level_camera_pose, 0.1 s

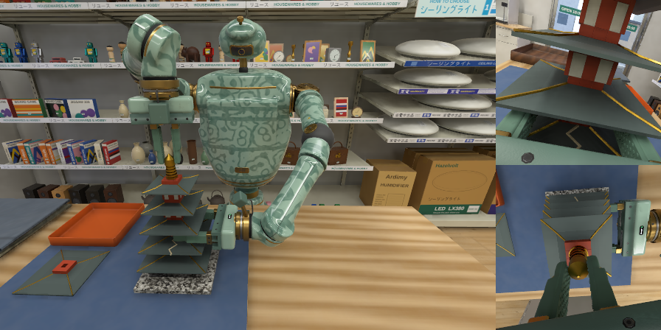R -163 160 460, 0 100 0, 99 0 13, 21. L -148 326 459, -100 0 3, 3 -1 100, 72. Base. Camera 459, 0 36 93, 100 0 0
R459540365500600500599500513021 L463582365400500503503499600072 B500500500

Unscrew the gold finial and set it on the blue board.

R459540365500600501599500513000 L460582365400500503503499600072
